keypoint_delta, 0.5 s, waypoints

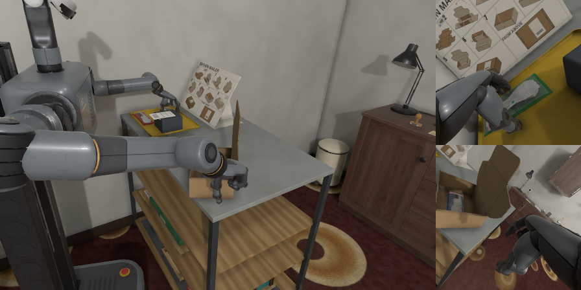R 54 481 652, 10 99 10, 71 -15 69, 39, tips 17 8 124, 27 84 125, 6 44 75, -13 40 67. L -249 607 1570, 0 100 2, -85 1 -53, 72, tips 17 -3 123, 28 -91 125, 6 -90 125, -13 -40 66. Base. Camera 1447, 2 46 89, 100 -5 0

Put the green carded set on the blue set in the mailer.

R501500501496500496503499503t500500500i500500500m500500500r500500500 L500503500523499515474500484t501491500i499506500m500505500r500500500 B500500500
